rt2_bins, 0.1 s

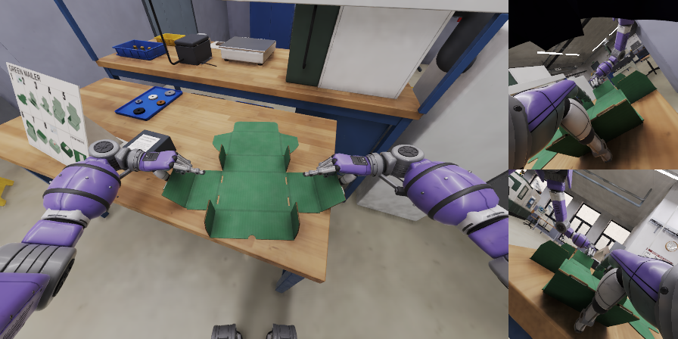R 481 -200 52, 3 62 -79, 5 78 62, 72, tips 15 -13 123, 15 105 124, 6 43 74, -10 40 66. L 491 202 52, 0 -62 -79, -1 79 -62, 71, tips 15 12 123, 15 -104 124, 6 -43 74, -10 -40 66. Base. Head 0 50. Camera 173 0 477, 64 0 -77, 0 -100 0

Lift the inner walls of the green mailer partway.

0 128 134 128 128 128 128 63 128 128 128 128 128 128 128 128 128 128 128 128 128 122 128 128 128 128 68 128 128 128 128 128 128 128 128 128 128 128 128 128 128 128 128 128
